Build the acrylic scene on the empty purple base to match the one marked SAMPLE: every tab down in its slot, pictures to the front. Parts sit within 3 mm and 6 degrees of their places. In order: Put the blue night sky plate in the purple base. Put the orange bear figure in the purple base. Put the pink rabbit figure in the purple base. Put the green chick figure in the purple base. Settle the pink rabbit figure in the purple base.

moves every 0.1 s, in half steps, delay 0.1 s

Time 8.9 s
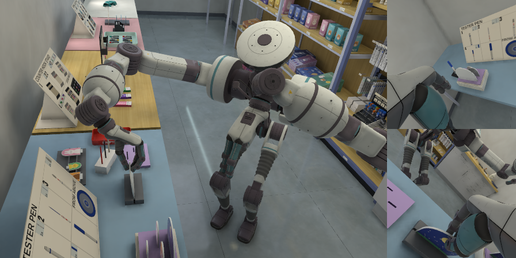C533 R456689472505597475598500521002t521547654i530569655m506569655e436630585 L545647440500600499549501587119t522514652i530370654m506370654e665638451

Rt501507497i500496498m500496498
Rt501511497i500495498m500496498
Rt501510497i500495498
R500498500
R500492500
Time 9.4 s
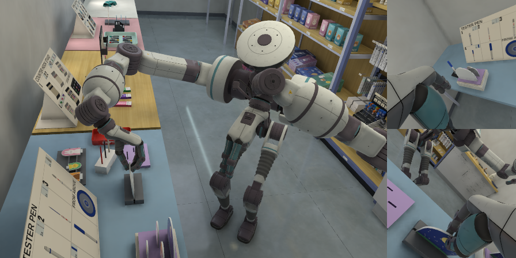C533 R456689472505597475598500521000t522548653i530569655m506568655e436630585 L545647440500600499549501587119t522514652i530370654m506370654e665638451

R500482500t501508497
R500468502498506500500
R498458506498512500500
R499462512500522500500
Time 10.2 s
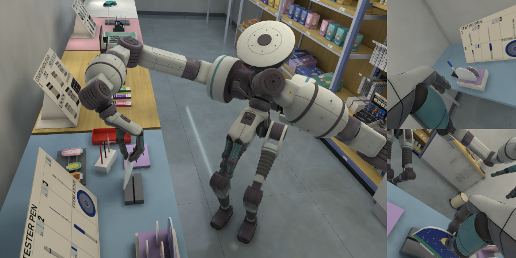C533 R455679476498597474600501494000t522549653i530569654m506568654e435625595 L545647440500600499549501587119t522514652i530370654m506370654e665638451

R497490522498540498500
R495492522498540500500
R497492520498540500500
R497496520500540500500
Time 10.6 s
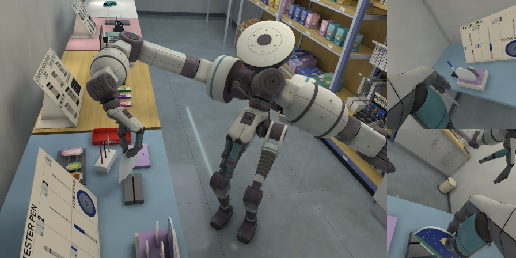C533 R454677479491596475595501469000t522549653i530569654m506568654e434623608 L545647440500600499549501587119t522514652i530370654m506370654e665638451

R497494520500540498500
R495496522498540500500
R495496522498540500500
R495496522498540500500
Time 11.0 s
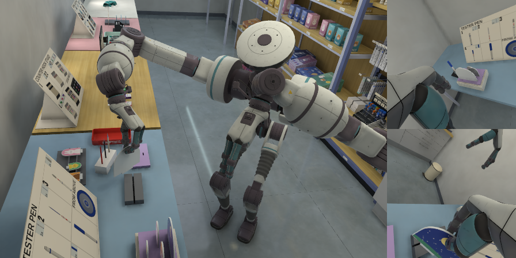C533 R453676484484596478581500442000t522549653i530569654m506568654e434621619 L545647440500600499549501587119t522514652i530370654m506370654e665638451

R497496520500540500500
R497498520500540500500
R495498520500540500500
R495498520500540500500
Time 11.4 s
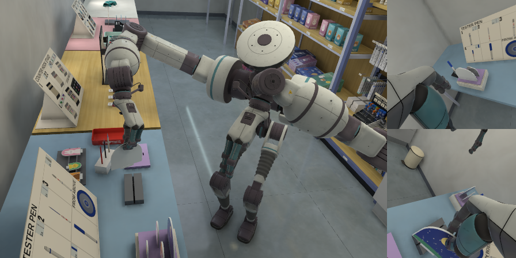C533 R452676489479596484558500418000t522549653i530569654m506568654e435618628 L545647440500600499549501587119t522514652i530370654m506370654e665638451

R495498520498540500500
R495498520498540502500
R495498520500540502500
R497498520500540500500
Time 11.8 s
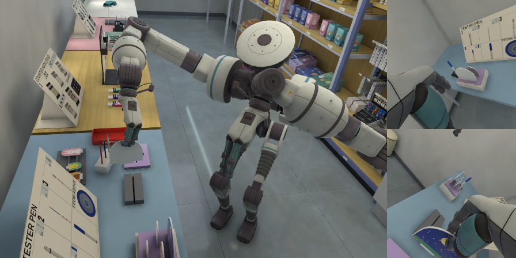C533 R451676494475596490531499405000t522549653i530569654m506568654e438613634 L545647440500600499549501587119t522514652i530370654m506370654e665638451

R495498520500540500500t500508498i499494498e511480509
R495500520500540500500e508482508
R495500520500540502500e510480501
R495500520500540502500
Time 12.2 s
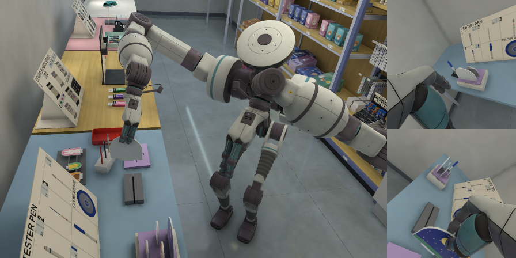C533 R450676498474597497506499400000t521549653i529569654m506568654e440608637 L545647440500600499549501587119t522514652i530370654m506370654e665638451

R495500520500540500500
R493500518500540500500
R495502518502540502500
R495502520502542502500
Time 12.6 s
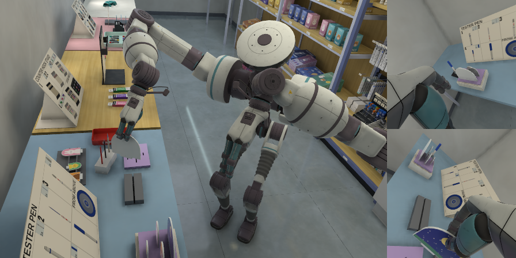C533 R448676503475597505473498404000t521549653i529569654m506568654e442604637 L545647440500600499549501587119t522514652i530370654m506370654e665638451

R495502520500542502500
R493502520500540500500
R493502520500540500500
R493504520502540500500
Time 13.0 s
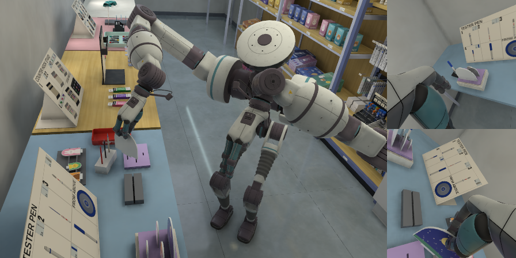C533 R447676508478597512446498416000t521549653i529569654m506568654e445599633 L545647440500600499549501587119t522514652i530370654m506370654e665638451

R493504518502540502500
R495504518502540502500
R495506518502540500500
R493506520502540500500
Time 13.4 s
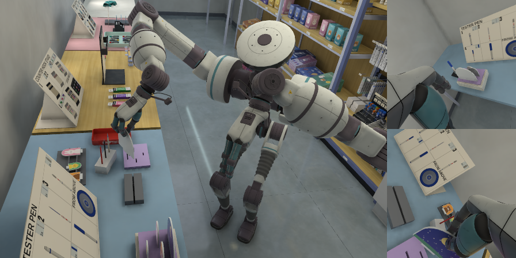C533 R446677512482597518423498436000t521549653i529569654m506568654e448593628 L545647440500600499549501587119t522514652i530370654m506370654e665638451

R493506520502540500500
R493508520500540500500
R493510520502540500500
R493516520502534500500
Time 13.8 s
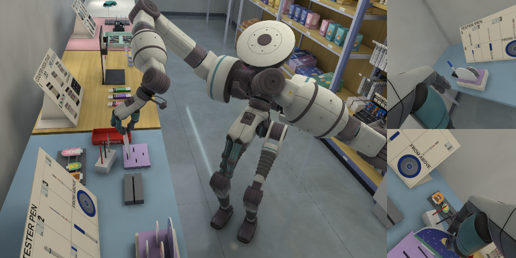C533 R444679517489597522408498461000t521549653i529569654m506568654e450589623 L545647440500600499549501587119t522514652i530370654m506370654e665638451

R495520518502526502500e499500480
R495520514502516502500
R497514510
hold
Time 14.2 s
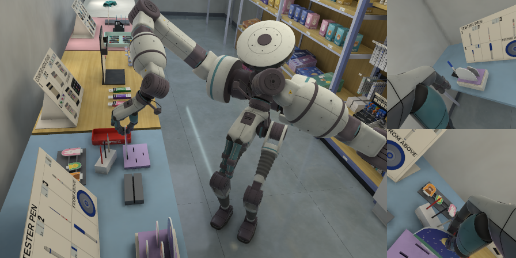C533 R443683520492597524403498477000t521549653i529569654m506568654e451588619 L545647440500600499549501587119t522514652i530370654m506370654e665638451

R502502502
hold
hold
R502502496500498500500
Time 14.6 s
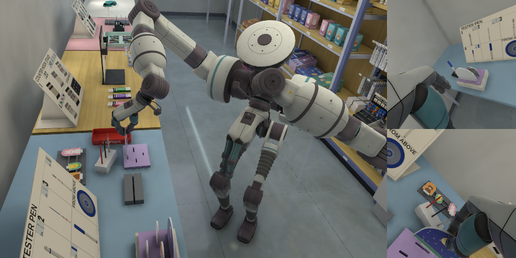C533 R443683521492597525403498477000t521549653i529569654m506568654e450589619 L545647440500600499549501587119t522514652i530370654m506370654e665638451

R504502492498494500500
R505506490498492502500
R507508490498492502500
R506510494498494500500
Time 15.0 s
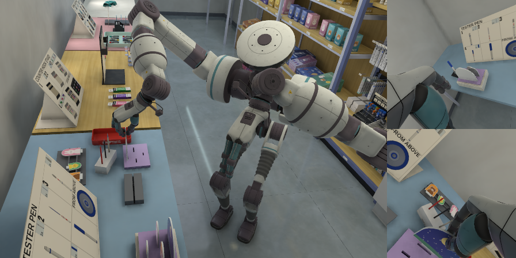C533 R444684519490597524404497473000t521549653i529569654m506568654e450589618 L545647440500600499549501587119t522514652i530370654m506370654e665638451

R502508498
hold
hold
hold
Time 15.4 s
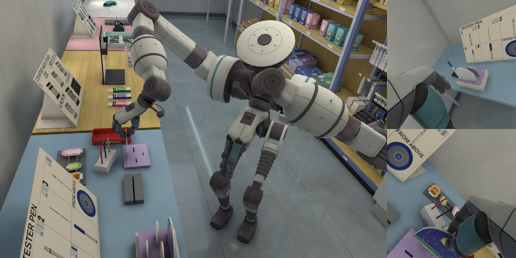C533 R445686518490597523404497471000t521549653i529569654m506568654e450589618 L545647440500600499549501587119t522514652i530370654m506370654e665638451

hold
R498500500500500502500
R498502500
R500506502
R500506502
R500506500
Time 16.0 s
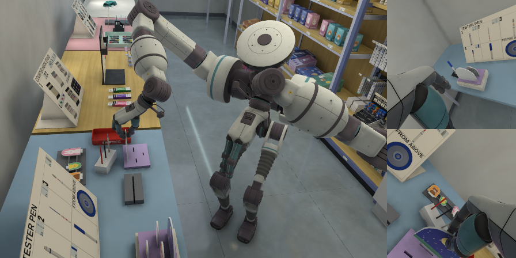C533 R444686518489597523404496471000t521549653i529569654m506568654e450589618 L545647440500600499549501587119t522514652i530370654m506370654e665638451

R500506500
R500508500
R500500500
hold
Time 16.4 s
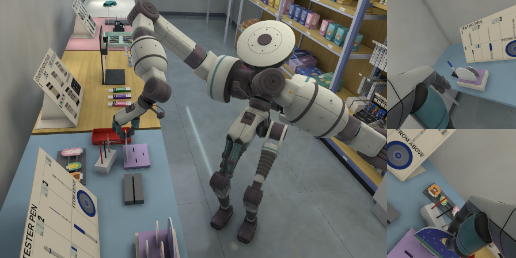C533 R444687518489597523404496471000t521549653i529569654m506568654e450590617 L545647440500600499549501587119t522514652i530370654m506370654e665638451

hold
hold
hold
hold
hold
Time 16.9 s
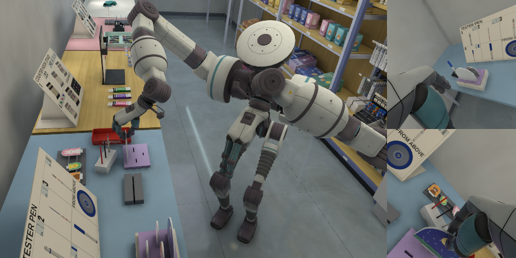C533 R444687519489597523404496471000t521549653i529569654m506568654e450590617 L545647440500600499549501587119t522514652i530370654m506370654e665638451

R500502500
hold
R500504500
R500506500
R500508500
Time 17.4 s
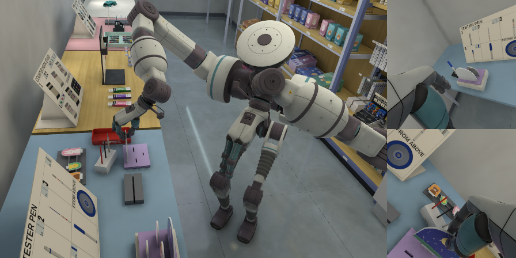C533 R444687518489597523404496471000t521549653i529569654m506568654e450590617 L545647440500600499549501587119t522514652i530370654m506370654e665638451

R500508500
R500508500
R500506500
R500506500
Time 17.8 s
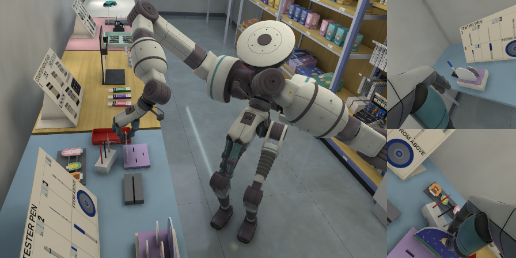C533 R444689518489597523404496471000t521549653i529569654m506568654e449590617 L545647440500600499549501587119t522514652i530370654m506370654e665638451

hold
R500500500
Rt500507498i500493497
hold
hold
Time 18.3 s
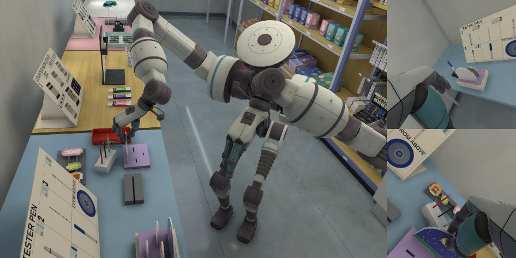C533 R444689518489597523404496471000t521548653i529569654m506568654e449590617 L545647440500600499549501587119t522514652i530370654m506370654e665638451

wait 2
Rt500506498i500494498m500497499
Rt500503499i500498499m500499499
Rt500499500i500501500m500501500
hold
Rt500499500i500501500m500501500
Rt500499500m500501500
Rt500498500i500502500m500503500
Rt500494500i500506500m500506500
Rt501491500i500510500m500509500
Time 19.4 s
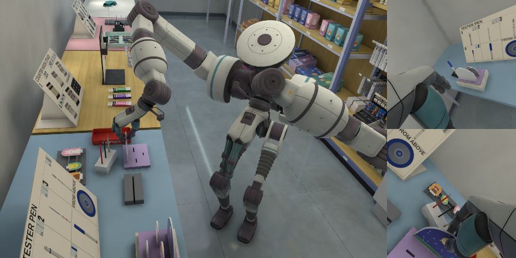C533 R444689518489597523404496471004t521546653i529571654m505570654e449590617 L545647440500600499549501587119t522514652i530370654m506370654e665638451

Rt501490500i500510500m500510500
hold
Rt500496500
hold
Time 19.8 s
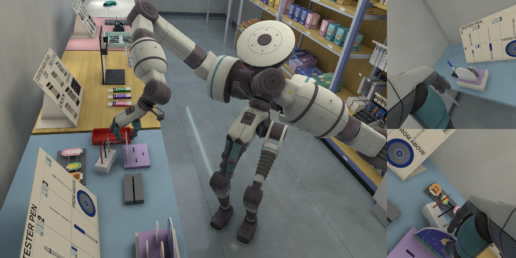C533 R444689518489597523404496471026t521535653i529582654m505581654e449590617 L545647440500600499549501587119t522514652i530370654m506370654e665638451

hold
hold
R500494500
R500484500
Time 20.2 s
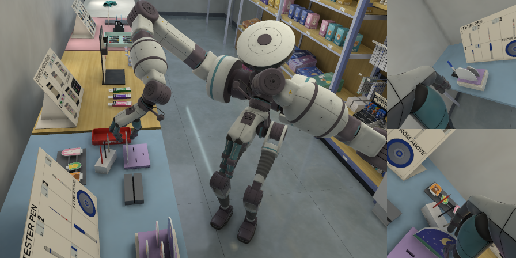C533 R444689518489597523404496471028t521534653i529582654m505582654e449590617 L545647440500600499549501587119t522514652i530370654m506370654e665638451

R500468500
R500452500
R500444500
R500444500
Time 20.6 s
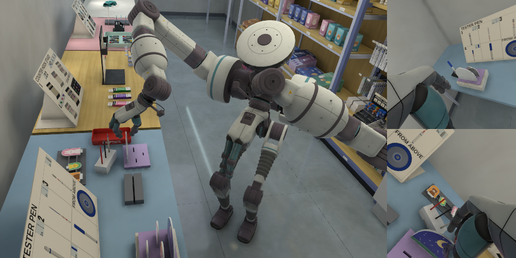C533 R444683518489597523404496471028t521534653i529582654m505582654e451588619 L545647440500600499549501587119t522514652i530370654m506370654e665638451

R502456500
R500470500
R500484500
hold
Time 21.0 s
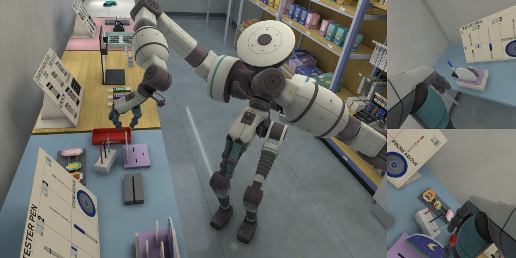C533 R445674519489597523404496471028t521534653i529582654m505582654e453586622 L545647440500600499549501587119t522514652i530370654m506370654e665638451

hold
hold
Rt500499500i500501501
Rt499491502i499511503m501493496
Rt500475503i497526503m501478477
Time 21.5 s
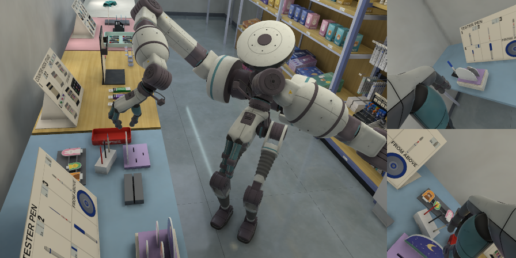C533 R445673519489597523404496471028t521534653i529583654m505582654e453585622 L545647440500600499549501587119t522514652i530370654m506370654e665638451

Rt500464501i494534500m502474457
Rt501464497i494532496m503485452
Rt500476495i495521495m502493468
Rt500488497i498510497m500498487
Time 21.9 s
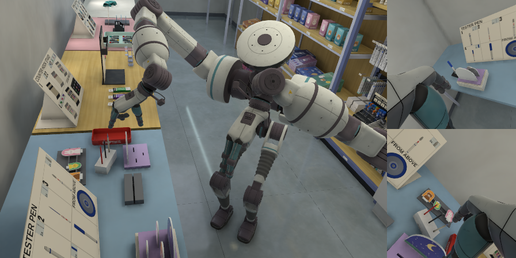C533 R445673519489597523404496471076t521494654i523623655m508556604e453585622 L545647440500600499549501587119t522514652i530370654m506370654e665638451

Rm500499493
hold
R498498498t500508502i500498501
R492494494500496498500t500511502i499494502m500500499
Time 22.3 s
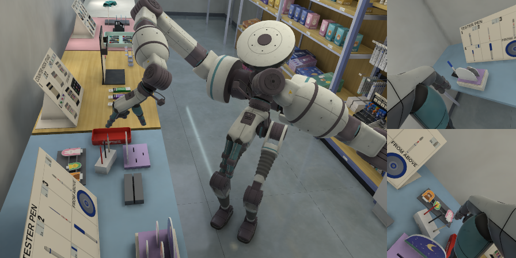C533 R445673519489597523404496471085t521486652i522629653m508554594e453585622 L545647440500600499549501587119t522514652i530370654m506370654e665638451

R485488489498490496500t500513501i500491502
R475482481496484494500t500511500i500490501
R467480476495478490500t500509499i500490500
R460484470493472488500t500509500i500491500
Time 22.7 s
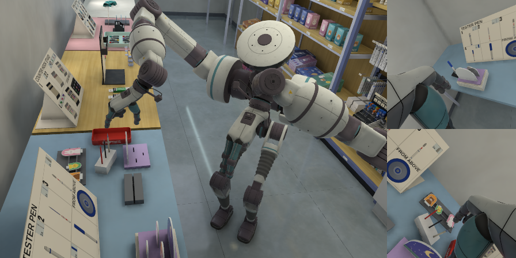C533 R441670515490597520407499463063t521502654i522617655m508554593e452587624 L545647440500600499549501587119t522514652i530370654m506370654e665638451

R458490468493470486500t500505500i500490500
R456496468493470486500t500505500i500490500
R456500466493470486500i500497500
R456502466491470486500t500503500i500497500
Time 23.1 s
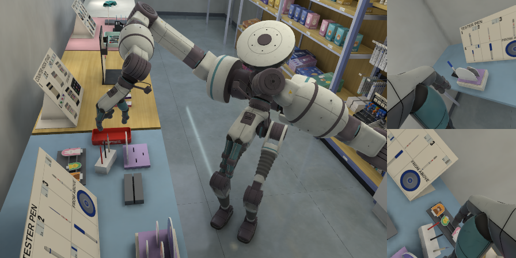C533 R432668509496599516418506444049t521510653i521605655m508554593e447595629 L545647440500600499549501587119t522514652i530370654m506370654e665638451

R456506466491470486500t500506500i500494500m500500499
R456510468491470486500t500499500i500501500
R456514468491470486500t500501500i500499500
R456516468491470486500t500499500i500501500
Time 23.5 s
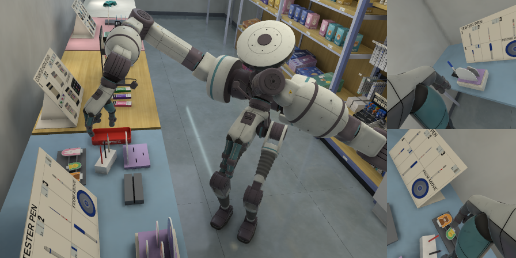C533 R423669501503599511433510427046t521513653i521603655m508554592e442603631 L545647440500600499549501587119t522514652i530370654m506370654e665638451

R458520468493470486500
R458522468493470488500m500500501
R460524468491470486500
R460526470491470486500
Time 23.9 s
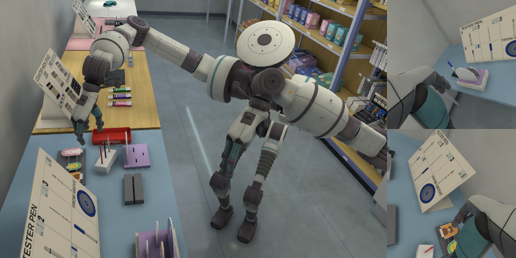C533 R416672495509599508449512415046t522513653i521603655m508554593e438610627 L545647440500600499549501587119t522514652i530370654m506370654e665638451

R460530470491470486500
R460532470493470486500
R462534472493470486500
R467536474493470486500
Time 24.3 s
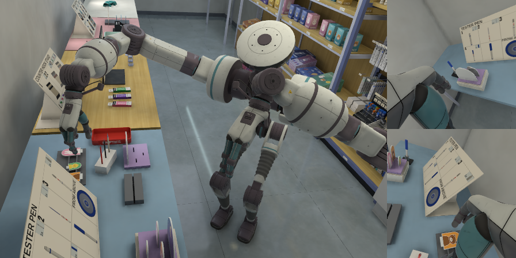C533 R406679488518598507474511404046t521513653i521603655m508554593e435619620 L545647440500600499549501587119t522514652i530370654m506370654e665638451

R469540476493472486500
R469542478493472486500
R471546479493470488500
R477548481493470488500
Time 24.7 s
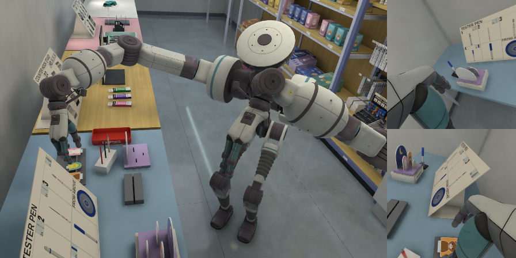C533 R401686484525597507493509401046t521513653i521603655m508554593e432628609 L545647440500600499549501587119t522514652i530370654m506370654e665638451

R481550483493470486500
R483550485493472486500
R485552489493474488500
R492548492495478490500e507556446
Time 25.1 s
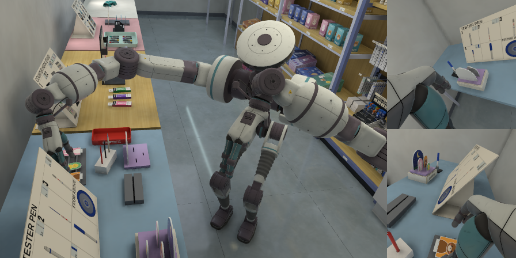C533 R397696480532594508516503401046t521513653i521603655m508554593e432639594 L545647440500600499549501587119t522514652i530370654m506370654e665638451

R496538496498486494500e502550460
R498526498500494498500
R498514500
hold
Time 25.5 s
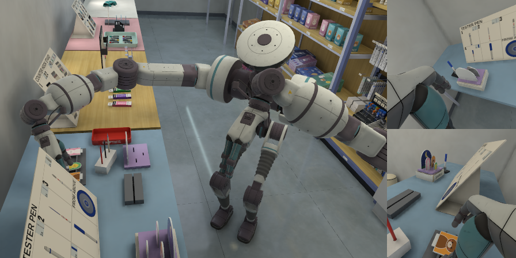C533 R395705479536593510527500404046t521513653i521603655m508554593e433648586 L545647440500600499549501587119t522514652i530370654m506370654e665638451

hold
hold
Rt500501500
Rt500504500i500496500
R496502500t500508500i500493500
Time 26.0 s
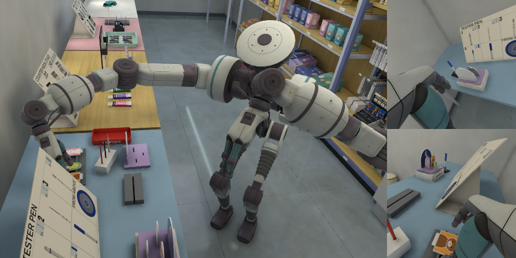C533 R395705479536593510527500404046t521513653i521603655m508554593e433649586 L545647440500600499549501587119t522514652i530370654m506370654e665638451

R494502498t500510500i500490500
R492504496t500511500i501490500
R490504495t500509500i501494500
R490504497t500502500i501494500
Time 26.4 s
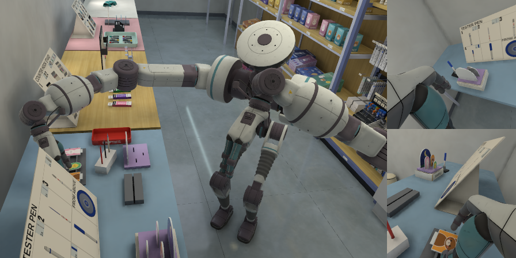C533 R394706479536593510527500404030t522523653i522593655m508554593e433649585 L545647440500600499549501587119t522514652i530370654m506370654e665638451

R490502497t500502500
R490504497t500504499i500493499m500500499
R490504497t499500500i500499500
R490504497500498500500t500501500
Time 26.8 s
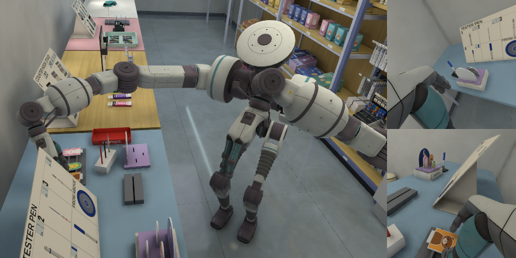C533 R391707478536593510527500404021t522529653i523585655m508554593e434651581 L545647440500600499549501587119t522514652i530370654m506370654e665638451

R490504497
R490504497i499501500m500500501
R490504497
R492504496
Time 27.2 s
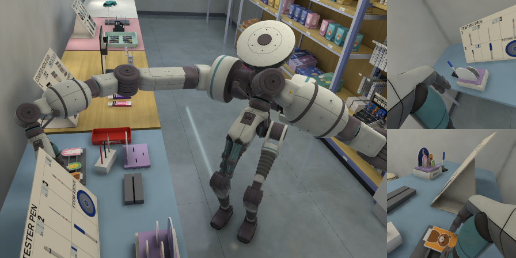C533 R389707477536593510528500404022t521529653i522587655m508554593e435652576 L545647440500600499549501587119t522514652i530370654m506370654e665638451

R490504497
R490504497
R490504497
R490504497
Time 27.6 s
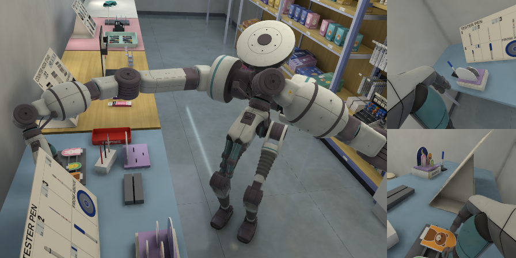C533 R387708477536593510528500404022t521529653i522587655m509554593e437654572 L545647440500600499549501587119t522514652i530370654m506370654e665638451

R490504497
R490504497
R490502497
R494502496
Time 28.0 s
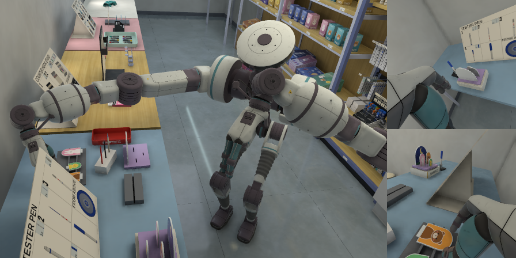C533 R385709476536593510528499404022t521529653i522587655m509554593e441657564 L545647440500600499549501587119t522514652i530370654m506370654e665638451

R498504498e526518457
R500504500
hold
hold
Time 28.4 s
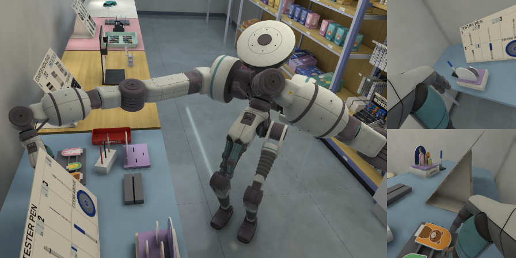C533 R384710476536593510528500404022t521529653i522587655m509554593e445660556 L545647440500600499549501587119t522514652i530370654m506370654e665638451

hold
hold
hold
hold
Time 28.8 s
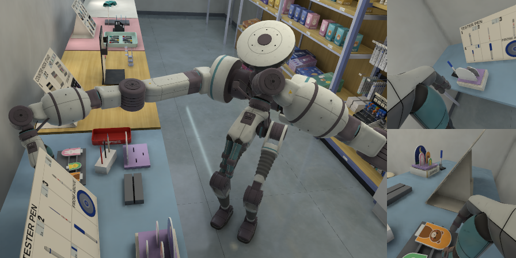C533 R384709476536593510528500404022t521529653i522587655m509554593e445660556 L545647440500600499549501587119t522514652i530370654m506370654e665638451

hold
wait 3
R498496500t500499500i500502500
R498492500t500495500i499505500
R500486498t500492500i499508500e500488504
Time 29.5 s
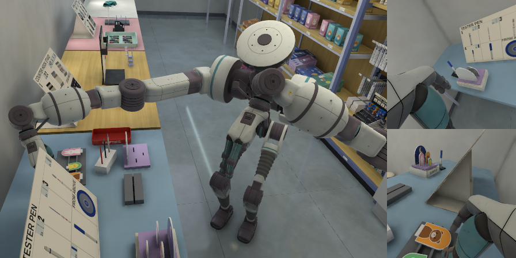C533 R384709476536593510527500404023t521528653i522588655m509554593e445659556 L545647440500600499549501587119t522514652i530370654m506370654e665638451

R500484500t500489500i499510500e495480510
R500484502t500489500i500511500e491476517
R502488502t500492500e487478525
R506494504
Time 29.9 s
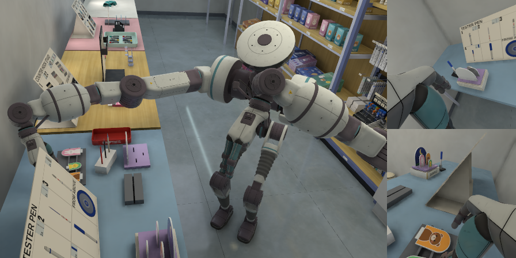C533 R384706476535593510528500404041t521516653i521601655m508554593e444656557 L545647440500600499549501587119t522514652i530370654m506370654e665638451

R512500505t500498500
R516502507
R518502507e473482555
R520502505
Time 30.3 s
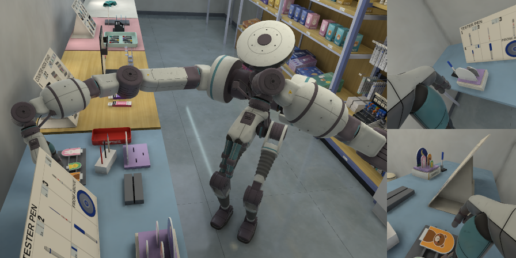C533 R387706477536593511528500404045t521513653i522603655m508554593e439650568 L545647440500600499550501587119t522514652i530370654m506370654e665638451

R520504505
R518504507
R518504507e486498535
R518502507e486502533
